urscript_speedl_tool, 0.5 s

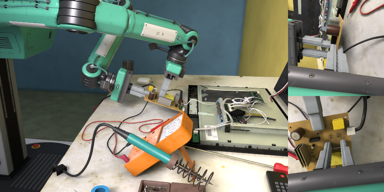R 66 350 987, -33 94 2, 5 0 100, 19. L 13 349 966, 95 31 -8, -31 95 2, 1. Camera 413, 0 35 94, 100 0 0

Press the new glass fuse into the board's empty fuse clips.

speedl(in_tool([0.005, 0.001, -0.027, 0.01, 0.01, -0.15]), a=5) # right
rq_move(255) # right
speedl(in_tool([0.000, 0.000, 0.000, 0.00, 0.00, 0.00]), a=5) # left
rq_move(255) # left
